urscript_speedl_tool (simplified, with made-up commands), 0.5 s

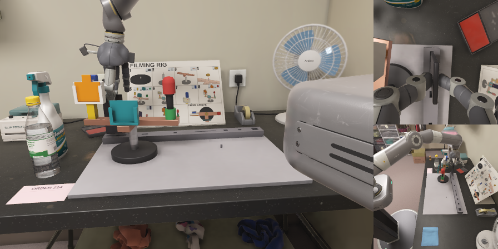R -254 156 826, -16 98 7, -6 -8 100, 2, tips 0 -15 175, 30 109 169, 0 11 178, -30 111 168. Camera 330, -1 30 95, 100 2 0

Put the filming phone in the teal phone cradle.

speedl(in_tool([0.022, -0.001, -0.174, 0.07, 0.04, -0.48]), a=5)
rq_move(255)
set_thumb([0.000, 0.000, 0.000])
set_index([0.000, -0.004, 0.003])
set_middle([0.000, 0.000, 0.000])
set_ring([0.000, -0.016, 0.009])
